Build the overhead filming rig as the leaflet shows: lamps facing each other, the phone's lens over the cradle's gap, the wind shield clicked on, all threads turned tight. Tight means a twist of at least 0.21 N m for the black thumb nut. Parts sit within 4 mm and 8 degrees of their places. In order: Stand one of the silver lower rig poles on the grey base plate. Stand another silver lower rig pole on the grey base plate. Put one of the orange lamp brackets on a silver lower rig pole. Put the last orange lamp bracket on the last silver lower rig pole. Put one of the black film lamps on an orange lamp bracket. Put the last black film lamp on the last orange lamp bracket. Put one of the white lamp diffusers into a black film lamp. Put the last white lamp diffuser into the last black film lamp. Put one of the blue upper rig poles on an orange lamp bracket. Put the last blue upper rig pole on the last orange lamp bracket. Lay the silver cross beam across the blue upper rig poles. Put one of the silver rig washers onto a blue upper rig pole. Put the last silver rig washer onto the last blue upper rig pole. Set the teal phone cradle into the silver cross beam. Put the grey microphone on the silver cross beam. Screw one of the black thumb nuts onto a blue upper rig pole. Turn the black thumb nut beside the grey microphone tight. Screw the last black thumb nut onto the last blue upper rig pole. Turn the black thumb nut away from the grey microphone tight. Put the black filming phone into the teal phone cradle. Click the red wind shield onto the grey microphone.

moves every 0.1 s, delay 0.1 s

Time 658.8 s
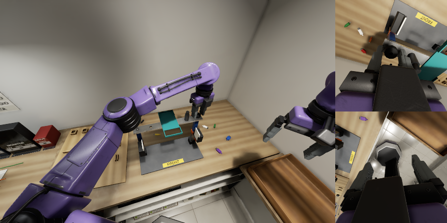C543 R591586297500600500584500445094e626545222 L538609354500600500422500438040e466566314

L500499500500434500500e500488498
L500499500500434500500
L500500500500434500500
L500500500500434500500e500487496
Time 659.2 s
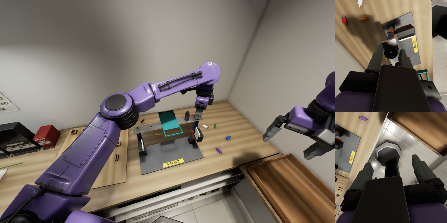C543 R591586297500600500584500445094e626545222 L538609354500600500491500400040e466561313

L500500500500435500500
L500499500500435500500
L499499500500434500500e501488496
L499500500500434500500
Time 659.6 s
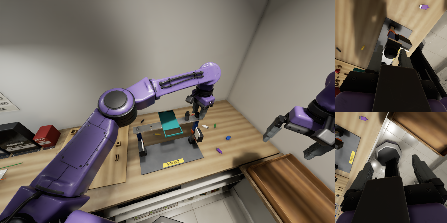C543 R591586297500600500584500445094e626545222 L538609354500600500565500424040e467556311

L500500499500434499500
L500500500500434500500e503488494
L500499500500434500500
L500500500500434500500
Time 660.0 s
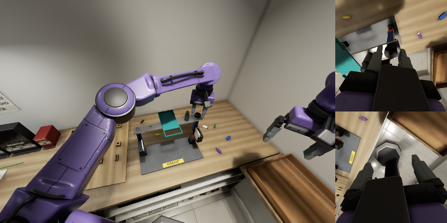C543 R591586297500600500584500445094e626545222 L538609354500600500600500495040e468552309

L500499500500434500500e504489493
L500500500500438500500
L499499500500457500500
L499500500500478500500
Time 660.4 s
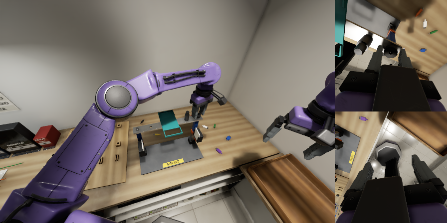C543 R591586297500600500584500445094e626545222 L538609354500600500575500566040e469549307

hold
hold
hold
L500500500500500500460
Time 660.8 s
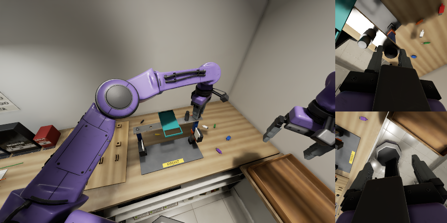C543 R591586297500600500584500445094e626545222 L538609354500600500567500574040e469548307

hold
hold
hold
L500500500500512500500
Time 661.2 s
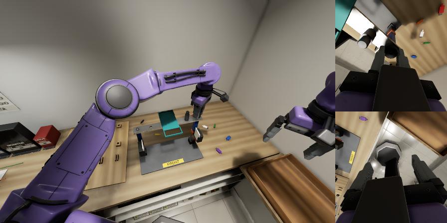C543 R591586297500600500584500445094e626545222 L538609354500600500567500575030e469548307

L500500500500534500500e496508505
L500500500500553500500
L500500500500563500500
L500500500500565499500e494512508
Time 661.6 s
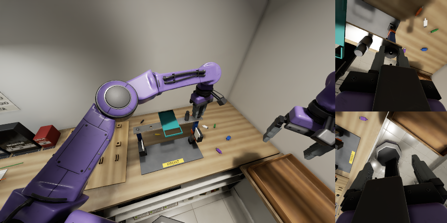C543 R591586297500600500584500445094e626545222 L538609354499600500595501531030e468551308

L500500500500566499500
L500500500500566500500
L500500500500566500500e496513506
L500500500500566500500
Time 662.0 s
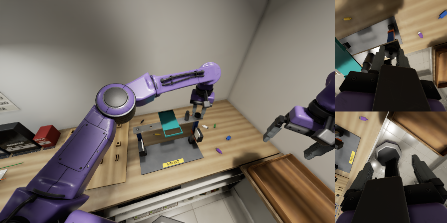C543 R591585297500600500584500445094e626545222 L538608354500600500588501453030e467555311

L500500500499566500500
L500500500499566500500e498515505
L500500500500566500500
L500500499500566500500
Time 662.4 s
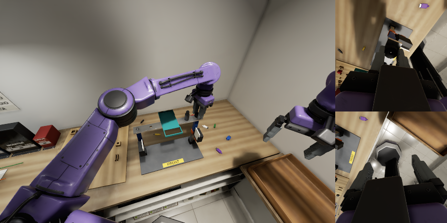C543 R591586297500600500584500445094e626545222 L538609354500600500527500404030e466560312

L500500499499566500500e500514503
L500500499499566500500
L500500500499566500500e501515502
L500500499500566500500
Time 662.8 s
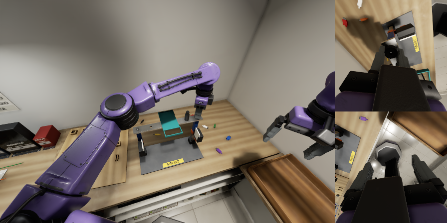C543 R591586297500600500584500445094e626545222 L538609354500600500450500414030e466564313

L500500499500566500500e501514502
L500500499500566500500
L500500500500566500500e505516502
L500500500500566500500
